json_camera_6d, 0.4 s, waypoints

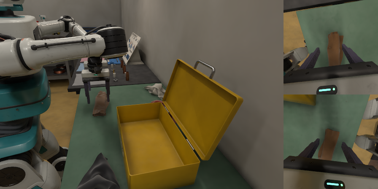R -230 29 875, -3 89 46, -97 8 -22, 90. L -270 -43 1016, -3 88 47, 97 -9 23, 90. Base. Camera 511, 3 -89 -46
{"right": {"position": [-0.230, 0.029, 0.875], "rotation": [0.235, 0.457, -0.858, -0.972, 0.084, -0.222], "gripper": 0.090}, "left": {"position": [-0.270, -0.043, 1.016], "rotation": [-0.243, -0.458, 0.855, 0.970, -0.089, 0.228], "gripper": 0.090}, "base": [0.000, 0.000, 0.000]}

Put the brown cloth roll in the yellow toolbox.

{"right": {"position": [-0.232, 0.059, 0.890], "rotation": [0.235, 0.457, -0.858, -0.971, 0.083, -0.222], "gripper": 0.087}, "left": {"position": [-0.249, -0.022, 1.043], "rotation": [-0.242, -0.458, 0.856, 0.970, -0.088, 0.227], "gripper": 0.098}, "base": [0.000, 0.000, 0.000]}
